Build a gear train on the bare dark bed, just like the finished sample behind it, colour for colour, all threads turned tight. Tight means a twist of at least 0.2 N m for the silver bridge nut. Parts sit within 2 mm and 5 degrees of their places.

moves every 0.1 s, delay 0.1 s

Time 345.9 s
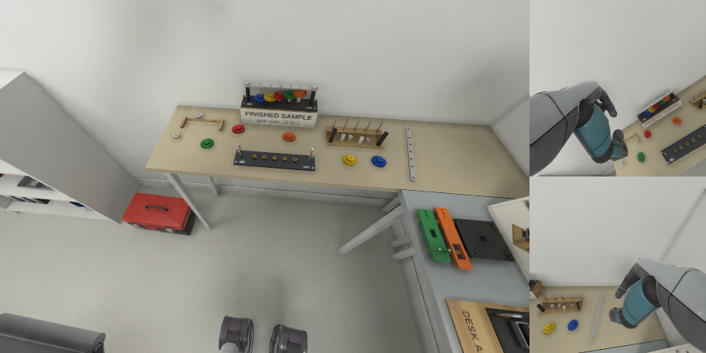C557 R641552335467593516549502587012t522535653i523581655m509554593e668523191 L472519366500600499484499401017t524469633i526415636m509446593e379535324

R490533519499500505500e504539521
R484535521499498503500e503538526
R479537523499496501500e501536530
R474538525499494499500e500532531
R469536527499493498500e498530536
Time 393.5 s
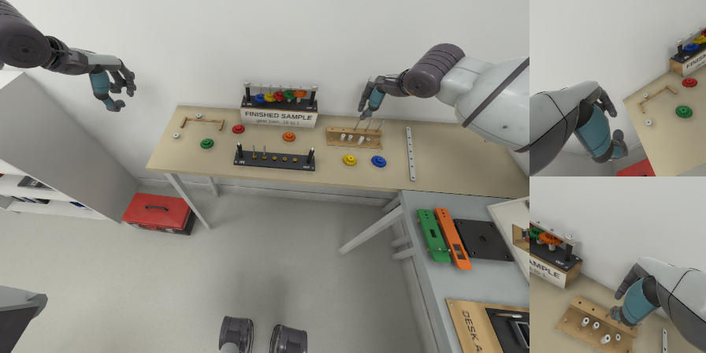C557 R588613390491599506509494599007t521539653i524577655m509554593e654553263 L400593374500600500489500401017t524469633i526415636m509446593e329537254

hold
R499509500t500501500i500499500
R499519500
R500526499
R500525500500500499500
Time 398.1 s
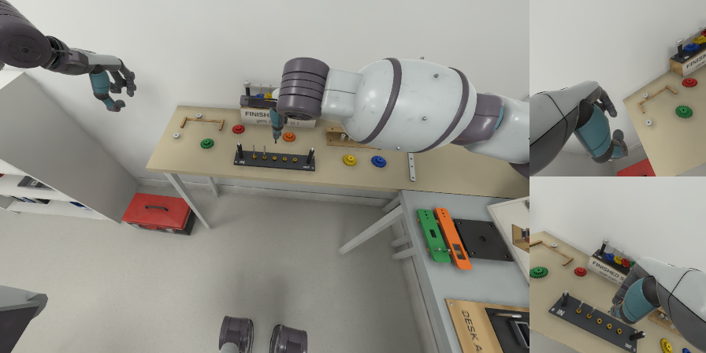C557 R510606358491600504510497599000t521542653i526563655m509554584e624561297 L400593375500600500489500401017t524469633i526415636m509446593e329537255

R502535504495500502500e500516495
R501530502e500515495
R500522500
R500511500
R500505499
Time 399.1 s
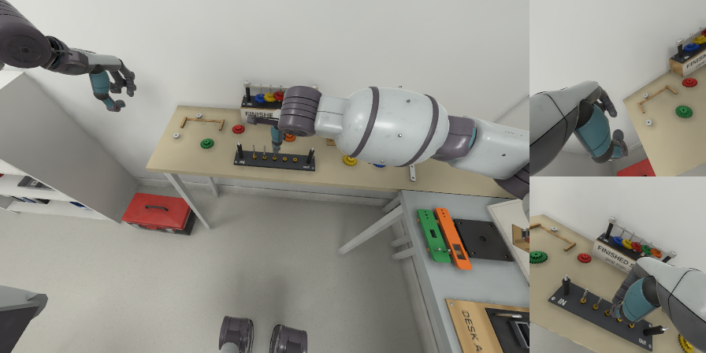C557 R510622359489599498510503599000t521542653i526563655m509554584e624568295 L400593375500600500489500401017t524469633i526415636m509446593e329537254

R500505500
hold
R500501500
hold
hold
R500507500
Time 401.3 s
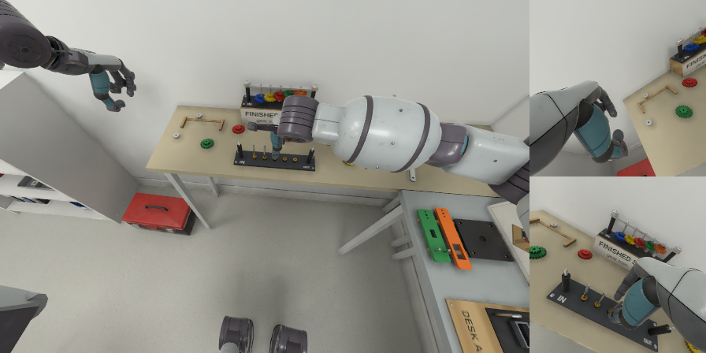C557 R510627359489599498510503599016t521532653i523583656m509554591e623571294 L400593375500600500489500401017t524469633i526415636m509446593e329537254

Rt500504500i500496499
Rt500504500i501495499m499501501
Rt500503500
Rt500503500i500499500
Rt500503500m500500501
hold
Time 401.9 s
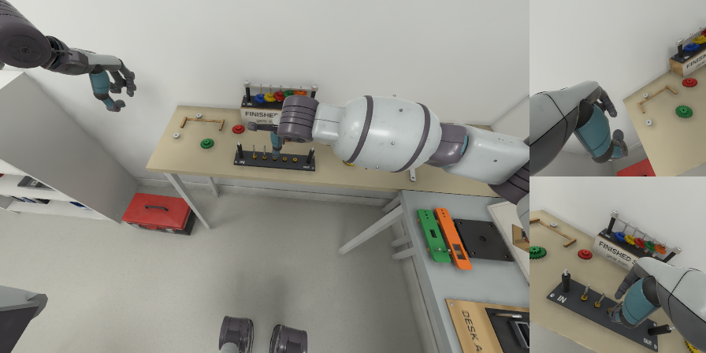C557 R510627359489599498510503599009t521537653i524578655m508555592e623571294 L400593375500600500489500401017t524469633i526415636m509446593e329537254

hold
R500492500
R500478500e501486504
R508468503e507479502
R520467507e516478494
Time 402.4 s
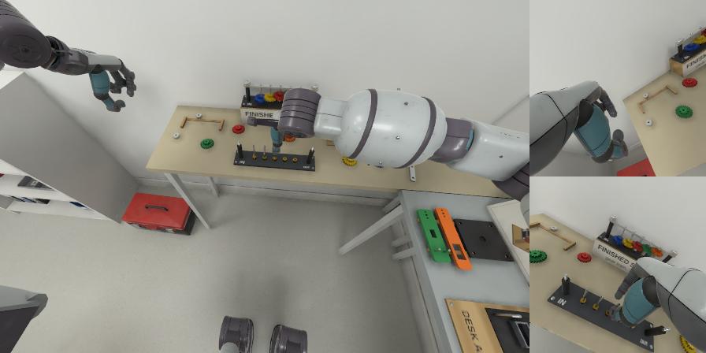C557 R512618360489599499510503599007t522539653i523578655m508554593e625566295 L400593375500600500489500401017t524469633i526415636m509446593e329536254

R535476511500500500500e523483485
R546486516501500500500e529486477
R552497516e531491472
R553499517501500500500e529491471
R553500518502500499500e527492471
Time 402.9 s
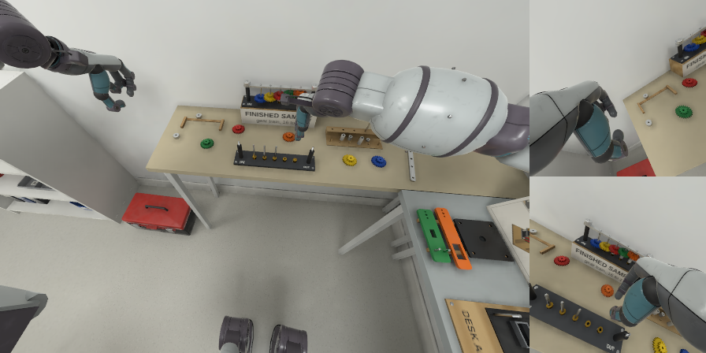C557 R536613368490599500510501600007t522539653i523578655m508554593e638559283 L400593375500600500489500401017t524469633i526415636m509446593e329537254

R553500518502500499500e525492472
R553500517e522494473
R553500517502500500500e520493474
R553500518e518493475
R553501517502500499500e516493477
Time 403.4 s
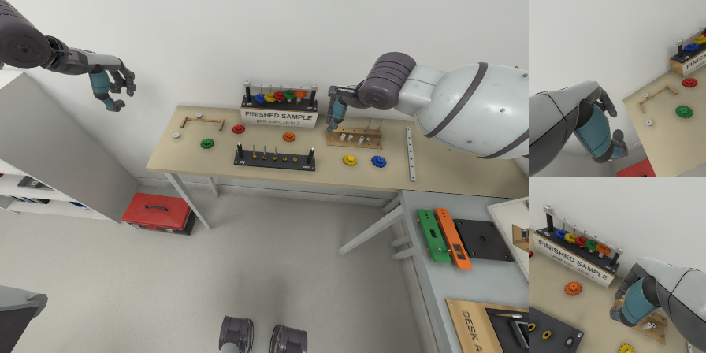C557 R561613376490600502510499600007t522539653i523578655m508554593e650555270 L400593375500600500489500401017t524469633i526415636m509446593e329537254

R553500517e514494479
R552500517502500499500e512494481
R552500517e510495483
R551500517502501500500e508495486
R545501515502501500500
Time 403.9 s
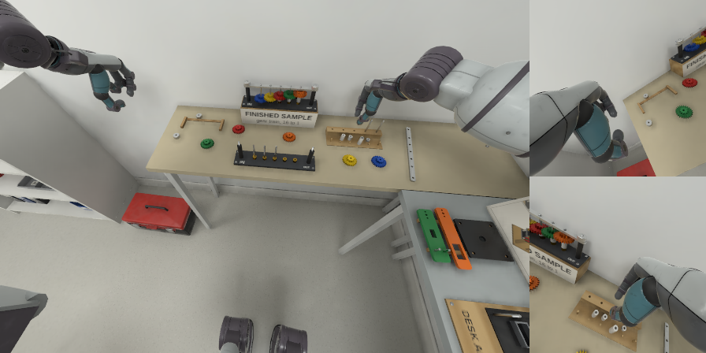C557 R588613385491600504510496599007t522539653i523578655m508554593e656552260 L400593375500600500489500401017t524469633i526415636m509446593e329537254

R536500512
R524500508501500499500
R512499503
R503499501
hold
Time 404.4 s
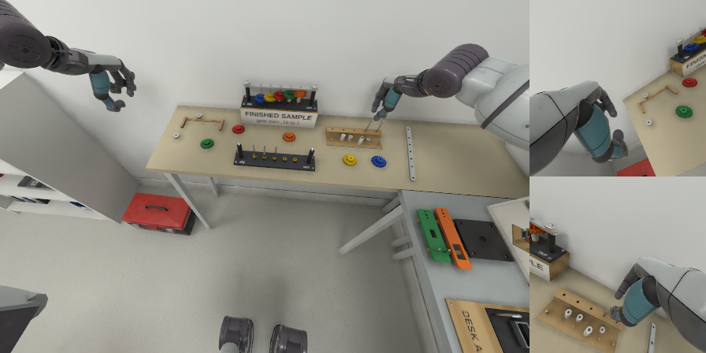C557 R599613389492599506510495599007t522539653i523578655m508554593e657552258 L400593375500600500489500401017t524469633i526415636m509446593e329537254

hold
hold
R500510500t500501500i500499500
R499520500t500502499i500497499m500500499
R499526499t500505499i501494499m500500497
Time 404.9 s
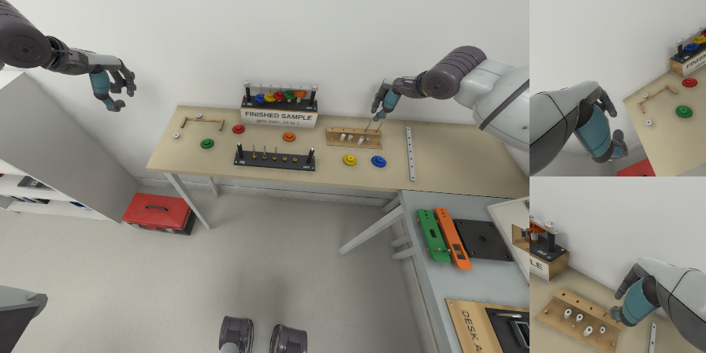C557 R598616389492600506510495599006t522539653i524577655m508554593e657554258 L400593375500600500489500401017t524469633i526415636m509446593e329537255

R500525500t499500500i500499500m501500500
R500521500t500502500i500498500m500500499e499505500
R500516499t500498501i500503501m500500502
R500508500501500500500
hold
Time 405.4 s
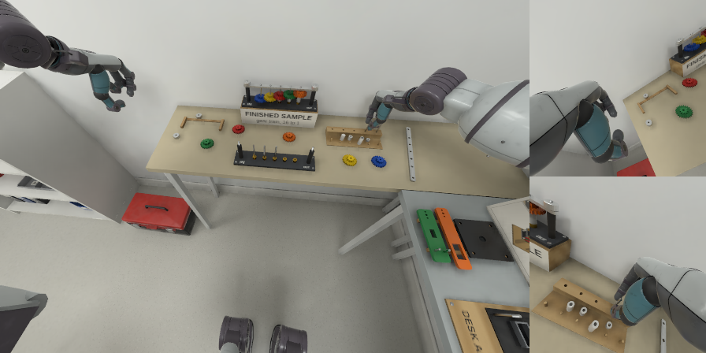C557 R598626389492599506510495599004t521540653i524576655m509554593e656557258 L400593375500600500489500401017t524469633i526415636m509446593e329537254

hold
hold
Rt500502500i500498500
Rt500506500i500495500
Ri500494500
Rt500505500i501494500
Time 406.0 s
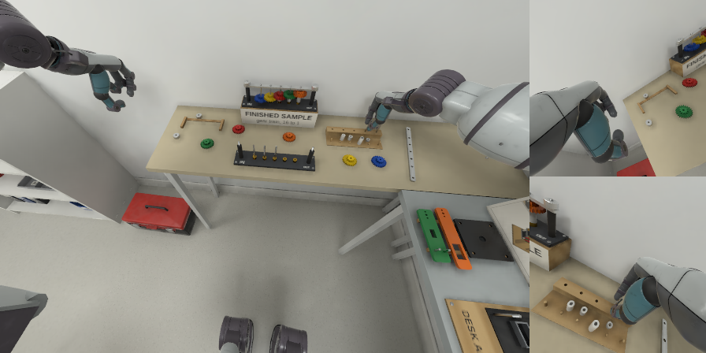C557 R598626389492599507510494599000t522544653i524572655m509554593e656557258 L400593375500600500489500401017t524469633i526415636m509446593e329537254

Rt500505500i501494500
Rt500504500i501494500
Rt500502499i500497499
Rt501504498i501495497m500500497
R500500500m500499496
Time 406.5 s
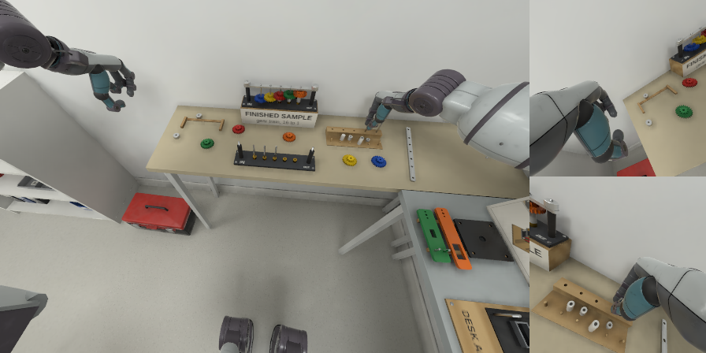C557 R598626389492599507510494599000t521545654i525568656m509554593e656557258 L400593375500600500489500401017t524469633i526415636m509446593e329537254

R500494500t501506498i501497498
R499486500m500500496
R497475499t500504499m500500496
R492469496
R477470491t501503499m500500497e501489502
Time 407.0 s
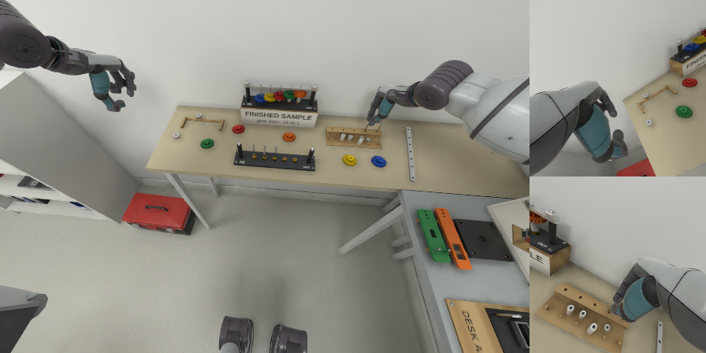C557 R597617388492599507510494599000t521547653i525569655m509554586e656554258 L400593375500600500489500401017t524469633i526415636m509446593e329537254

R462476485e498491507
R452485481m500501498
R449491480
R448494479
R448494480e491501517
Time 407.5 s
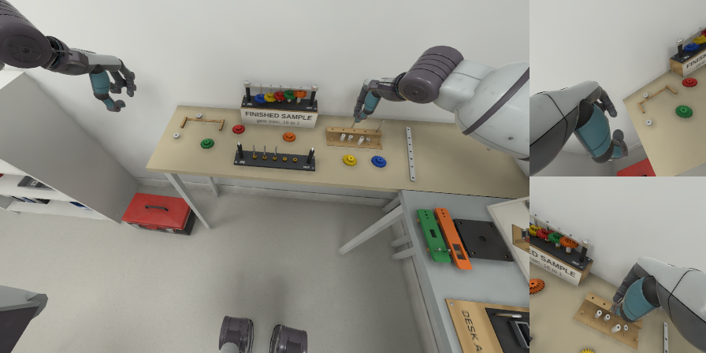C557 R574609379492599507510494599000t521547653i525569655m509555584e654553262 L400593375500600500489500401017t524469633i526415636m509446593e329537254

R449495480
R448495480
R448495479
R449495479e483503525
R449495479e480502528
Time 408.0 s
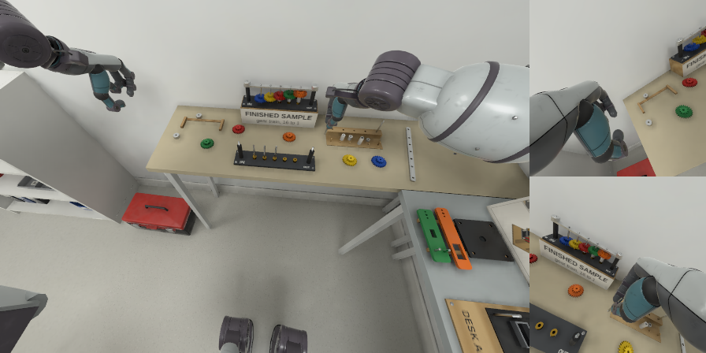C557 R547606368492599507510494599000t521547653i525569655m509555584e647556274 L400593375500600500489500401017t524469633i526415636m509446593e329537254

R449494479e477504529
R449495480e474506530
R452495481e474505529
R460497484e477505525
R469497487e480503520
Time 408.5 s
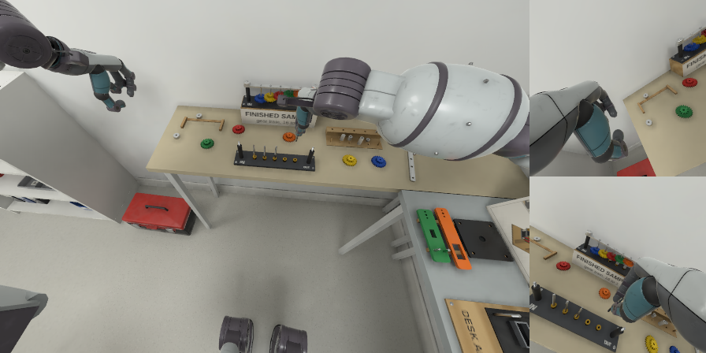C557 R523604358492599507510494599000t521547653i525569655m509555584e635558288 L400593374500600500489500401017t524469633i526415636m509446593e329537254

R483498493
hold
R500500500t502504499
hold
R500502500
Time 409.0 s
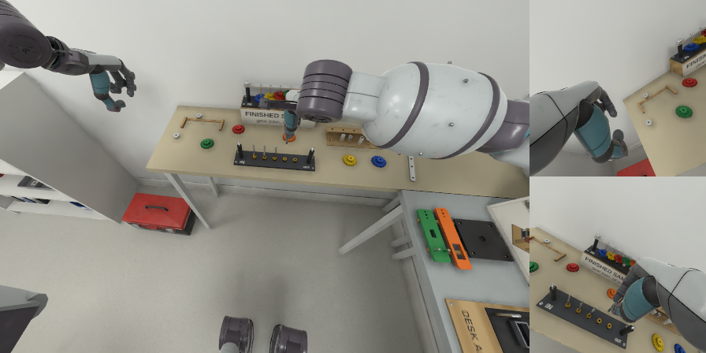C557 R519603356492599507510494599000t522547653i525569655m509555584e631558291 L400593375500600500489500401017t524469633i526415636m509446593e329537255

R500513500499500500500t502502500i500497499
R500525500498500499500m500500501
R500533500e497514499
R500535501499500499500t501503499e497515498
R500531500e496514498
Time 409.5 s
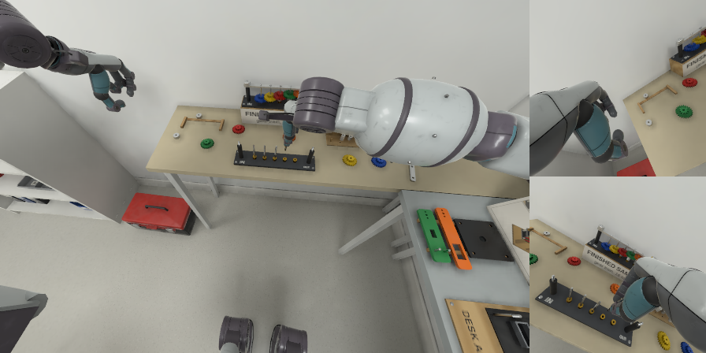C557 R519617356494600504510497599000t523546653i525569655m509555584e630564290 L400593374500600500489500401017t524469633i526415636m509446593e329537254

R500522500e498511497
R500512499e499506498
hold
hold
R500500500
hold
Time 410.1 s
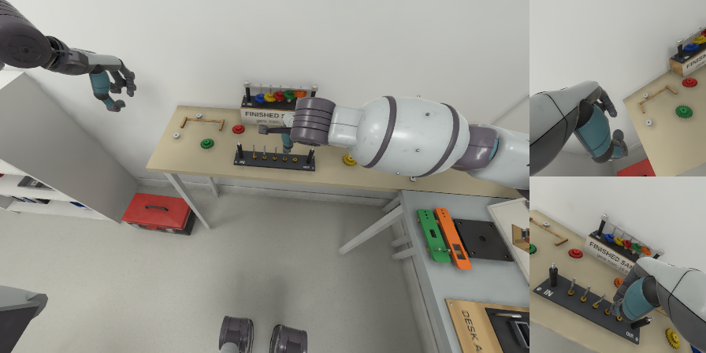C557 R519622356493600504510496599000t523546653i525569655m509555584e630567290 L400593375500600500489500401017t524469633i526415636m509446593e329537254

hold
R500501501
R500504501
R500506500
hold
R500501500501500500500
hold
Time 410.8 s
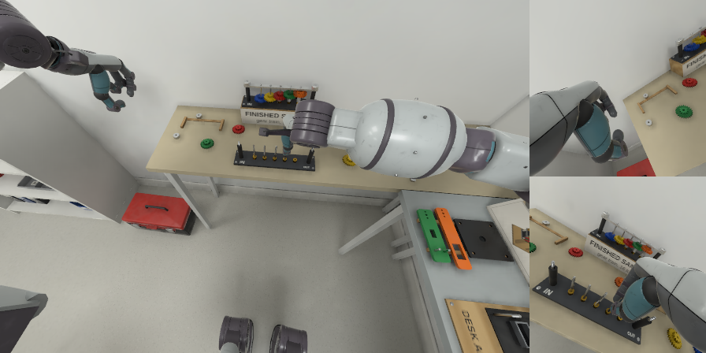C557 R519623357493600504510496599000t523546653i525569655m509555584e630568289 L400593375500600500489500401017t524469633i526415636m509446593e329537254

hold
R499507500t499503499m500500501
R500512500
R500511500
hold
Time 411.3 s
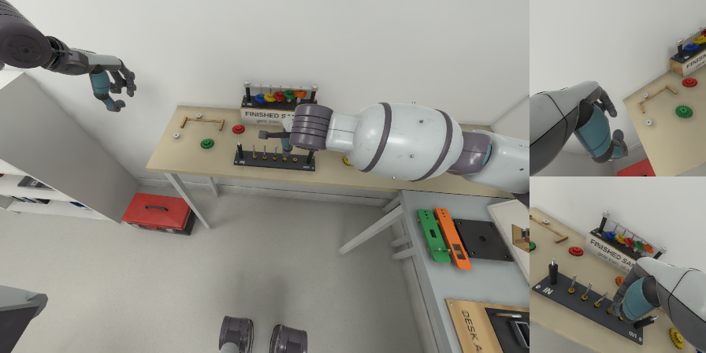C557 R519626357493600505510496599000t522546653i525569655m509555585e630570289 L400593375500600500489500401017t524469633i526415636m509446593e329537254

hold
hold
Rt500501500i500498500
Rt500501500i500499500
Rt500499500i500501500
hold
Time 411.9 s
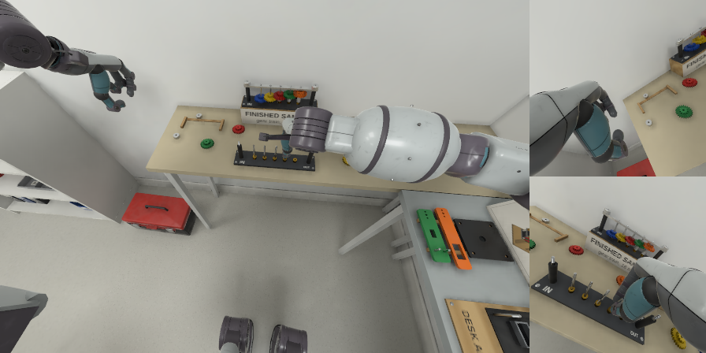C557 R518627357493600505510496599000t521546653i524570655m509555585e630570289 L400593375500600500489500401017t524469633i526415636m509446593e329537254

Rt500499500i500502500
Rt500498500
Rt500495500i499505500
Rt500494500i499507500m500500504
Rm500499504
Rm500499505
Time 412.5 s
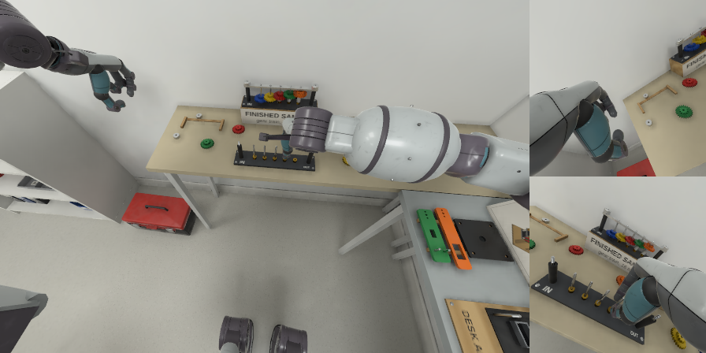C557 R519627357493600505510496599005t521540653i524576655m509554588e630570289 L400593375500600500489500401017t524469633i526415636m509446593e329537254

Rm500500503
Rm500500503
R500492500
R500477500e501486505
R508466503e507478502
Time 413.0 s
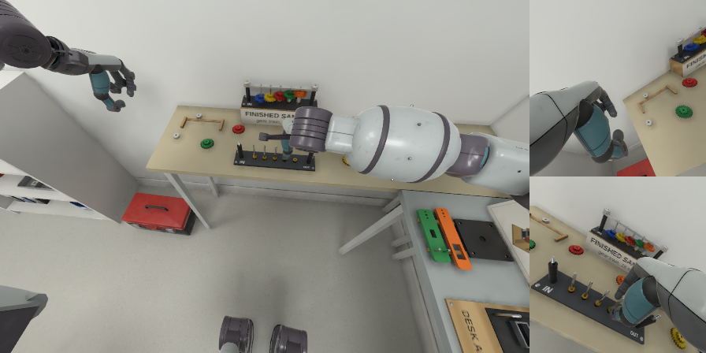C557 R519625357493600505510495599006t521539653i523578655m509554592e630568289 L400593375500600500489500401017t524469633i526415636m509446593e329537254

R521466508e516475493
R537475513500499500500
R548486517
R554495518499498500500
R555497519500498501500e529488467
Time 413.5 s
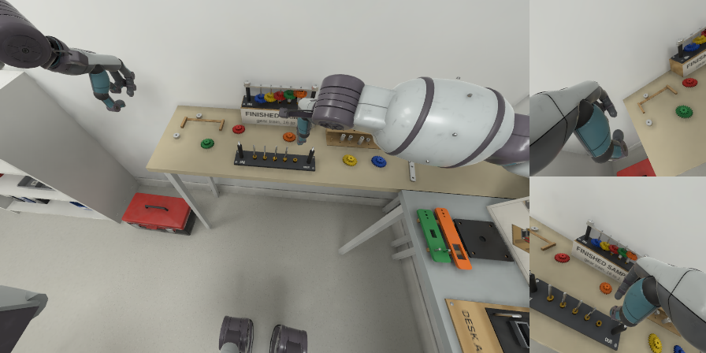C557 R534612362494600505509495599006t521539653i523578655m509554592e642559280 L400593375500600500489500401017t524469633i526415636m509446593e329537254

R555498519e527487467
R555498518501499501500e523488469
R555497518
R554498518500498500500
R554497519500498500500
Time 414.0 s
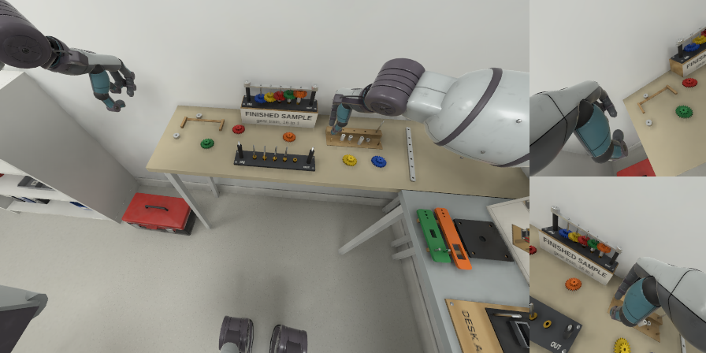C557 R565611373493600505505495600006t521539653i523578655m509554592e653553264 L400593375500600500489500401017t524469633i526415636m509446593e329537254

R555497519e513491478
R555498519501499501500e511490481
R554498519501498501500
R553499518
R552499518501499500500
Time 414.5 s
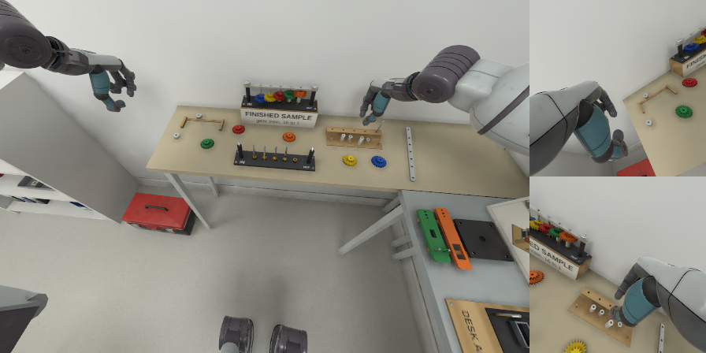C557 R590610382492600505502495600006t521539653i523578655m509554592e658550255 L400593375500600500489500401017t524469633i526415636m509446593e329537254

R546504515501499500500
R536509512e502499496
R522510507
R510505503
hold
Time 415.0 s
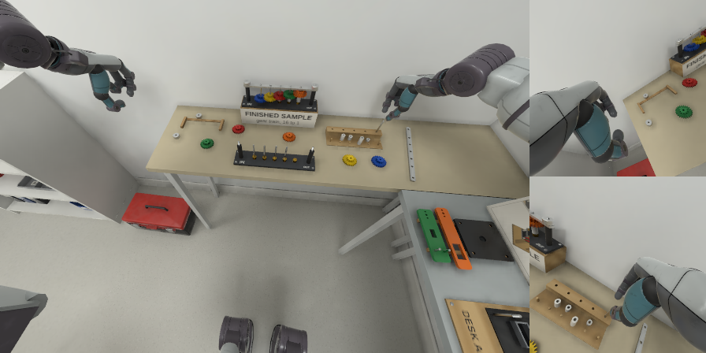C557 R609613387491599505501495600006t521539653i523578655m509554592e659549253 L400593374500600500489500401017t524469633i526415636m509446593e329537254

hold
hold
R500511500t500501500i500499499
R500522500
R500529500i500499500
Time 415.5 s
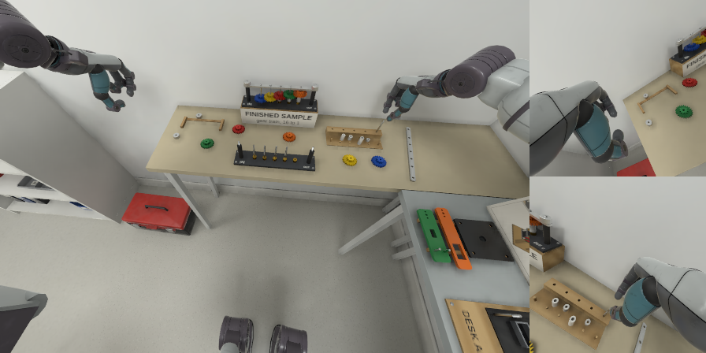C557 R609615388491599506501494600006t521539653i524577655m509554592e659551253 L400593375500600500489500401017t524469633i526415636m509446593e329537255

R500527500
R499523500
R499518500
R500510500
hold
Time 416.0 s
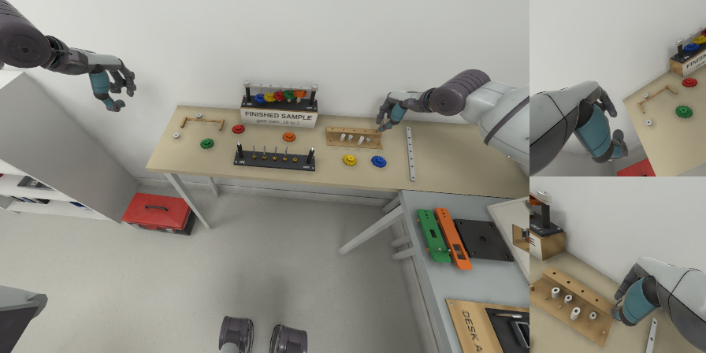C557 R609627388491599506501495600005t521540653i524576655m509554592e658555253 L400593374500600500489500401017t524469633i526415636m509446593e329537254

hold
hold
Rt500501500i500498500
Rt500504500i501494500
hold
Rt500504500i501494500
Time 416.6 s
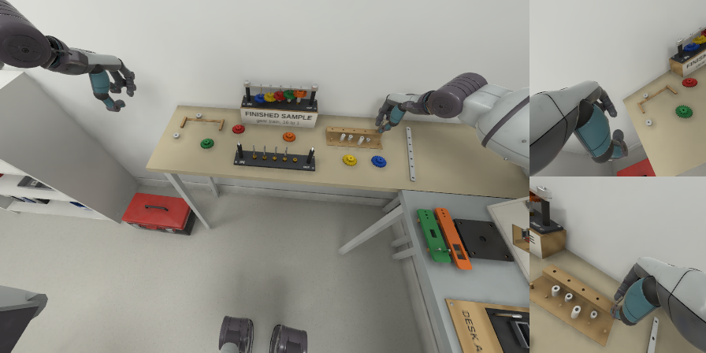C557 R609627388491599506501494600000t521543653i524572655m509554592e658555253 L400593374500600500489500401017t524469633i526415636m509446593e329537254

Rt500504500i501494500
Rt500504500i501494500
Rt500501500i500496500
Rt500502499i500496498m500500499
R500499500t501504498i501495497m500500496
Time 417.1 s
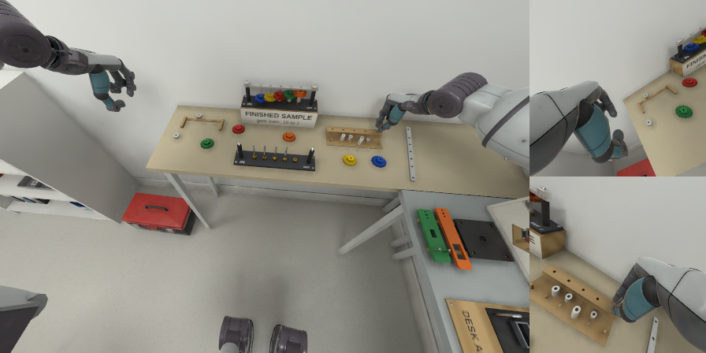C557 R609627388491599506501494600000t521544654i525567656m509554592e658555253 L400593375500600500489500401017t524469633i526415636m509446593e329537254

R500494500i501497498e501494500
R499486500t501506498m500500496
R496475499m500500496
R490469496t500504499m500500496
R476470491
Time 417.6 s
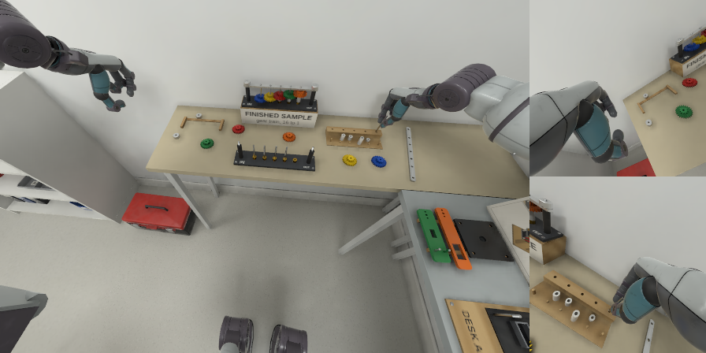C557 R607618387491599506501494600000t522546652i525568655m509554586e659552253 L400593375500600500489500401017t524469633i526415636m509446593e329537254

R461477485499501500500m500501497e500493502
R451485481e498496506
R448490480500501500500e496499509
R447495479500502500500e495503511
R448494480e493504514
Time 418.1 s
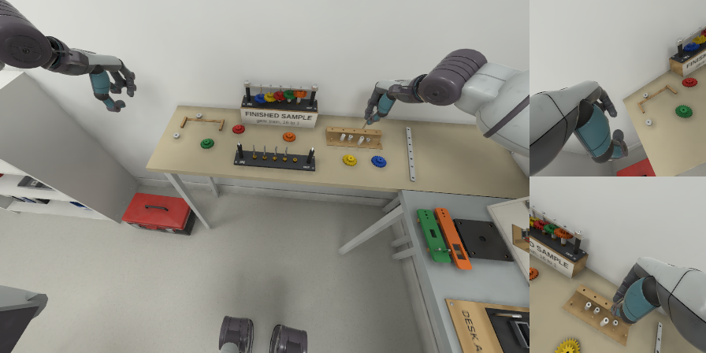C557 R584610378492599507504494600000t521546652i525568655m509555583e658551256 L400593375500600500489500401017t524469633i526415636m509446593e329537254

R448495480499501500500e491504517
R448495480499501500500e489505520
R447495479499502500500e488505522
R447496479e486507524
R448494480500501500500e483505527
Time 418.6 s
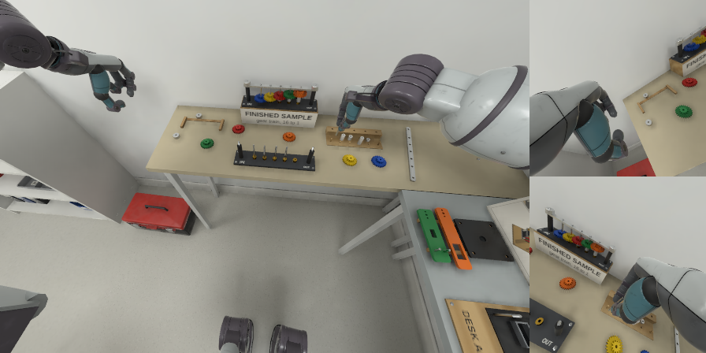C557 R554607366492599507507494600000t521546652i525568655m509555583e652553266 L400593375500600500489500401017t524469633i526415636m509446593e329537254

R448495480500501500500e480506529
R449495480499502500500e478506531
R451495481e476506531
R459496484499501500500e478505527
R469497488500501500500t501503500e482503521
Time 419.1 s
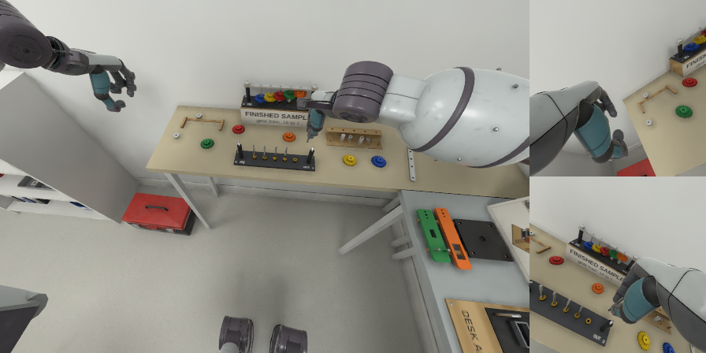C557 R532605358492599506509494599000t521546652i525568655m509555583e641557281 L400593375500600500489500401017t524469633i526415636m509446593e329537255

R483499493
R494499497
hold
hold
R500513501498500499500
